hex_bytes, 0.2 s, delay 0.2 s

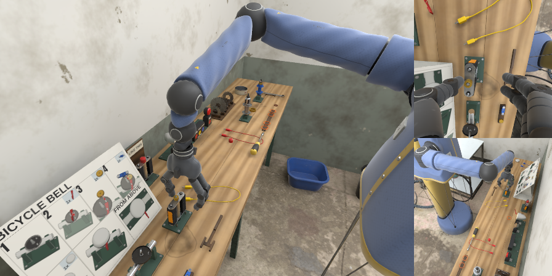R -62 607 581, 0 100 -1, 91 0 -41, 79, tips 0 -52 177, 15 50 178, -15 50 178. Base. Camera 736, 1 54 84, 100 -2 0

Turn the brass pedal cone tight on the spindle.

8128677FD8008008008BC800800800800800800800800800800800800
